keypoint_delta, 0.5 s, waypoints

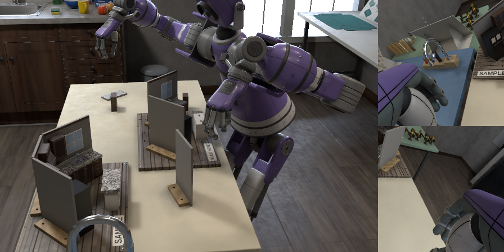R -321 545 1748, 0 100 0, -72 0 -70, 20, tips 15 29 125, 23 64 126, 6 64 126, -10 40 65. L 81 529 1043, 0 100 0, 66 0 75, 31, tips 15 -24 124, 24 -70 125, 6 -70 125, -10 -40 66. Base. Camera 831, 0 44 90, 100 -1 0

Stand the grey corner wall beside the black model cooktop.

R501500499499500501499500501t500499500i500500500m500500500r500500500 L500500500t500500500i500500500m500500500r500500500 B487503475
